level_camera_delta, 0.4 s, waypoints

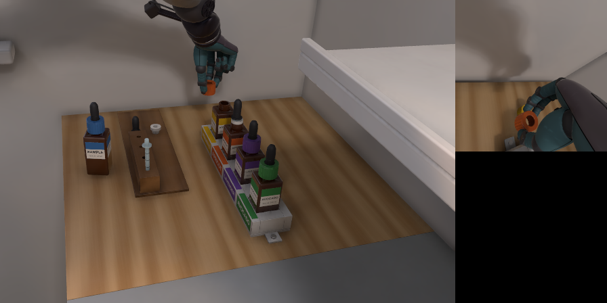R -14 420 943, 1 100 0, 39 0 92, 25, tips 16 25 125, 24 66 125, 6 66 125, -10 42 58, -21 41 52. Base. Camera 534, 4 53 85, 100 -7 0

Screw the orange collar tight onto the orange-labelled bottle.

R550396375499459501485t500507498i500496499m500497499r499500501l500500500 B500500500
